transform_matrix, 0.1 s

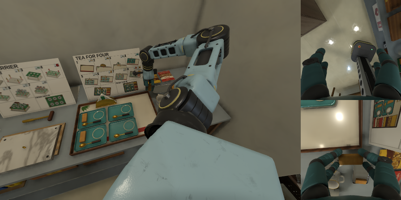R 316 -578 906, 0 -1 -100, 58 -81 1, 34, tips 19 -26 130, 19 23 130, -19 37 131, -19 -37 131. L 347 330 1032, 0 0 -100, 22 -98 0, 112, tips 19 66 131, 19 -66 131, -19 -66 131, -19 66 131. Base. Head -67 49. Camera 83 -72 1399, 26 -60 -75, -92 -40 0
right matrix: 0.812 0.584 0.000 0.316 0.584 -0.812 -0.008 -0.578 -0.004 0.006 -1.000 0.906; gripper: 0.034; thumb: 0.019 -0.026 0.130; index: 0.019 0.023 0.130; middle: -0.019 0.037 0.131; ring: -0.019 -0.037 0.131
left matrix: 0.975 0.221 0.000 0.347 0.221 -0.975 -0.001 0.330 0.000 0.001 -1.000 1.032; gripper: 0.112; thumb: 0.019 0.066 0.131; index: 0.019 -0.066 0.131; middle: -0.019 -0.066 0.131; ring: -0.019 0.066 0.131
base: 0.000 0.000 0.000
head: -1.162 0.852

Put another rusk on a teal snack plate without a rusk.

right matrix: 0.801 0.598 -0.004 0.352 0.598 -0.801 0.001 -0.525 -0.003 -0.003 -1.000 0.908; gripper: 0.033; thumb: 0.019 -0.027 0.130; middle: -0.019 0.027 0.130; ring: -0.019 -0.027 0.130
left matrix: 0.975 0.221 0.001 0.347 0.221 -0.975 -0.003 0.330 0.000 0.003 -1.000 1.032
